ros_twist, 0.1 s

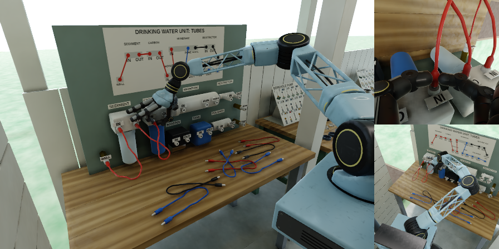R 827 159 249, 26 43 -86, 12 88 47, 8, tips 0 -19 158, 30 119 162, 0 13 159, -30 124 157. Base. Camera 8 627 636, 71 -58 -39, -64 -76 -3

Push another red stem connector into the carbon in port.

twist: {linear: {x: 0.000, y: 0.000, z: 0.000}, angular: {x: 0.00, y: 0.00, z: 0.00}}
gripper: {position: 0.000}
thumb: {thumb_x: 0.000, thumb_y: 0.000, thumb_z: 0.000}
index: {index_x: 0.000, index_y: 0.000, index_z: 0.000}
middle: {middle_x: 0.000, middle_y: 0.000, middle_z: 0.000}
ring: {ring_x: 0.000, ring_y: 0.000, ring_z: 0.000}
cmd_vel: {linear: {x: 0.000, y: 0.000}, angular: {z: 0.00}}
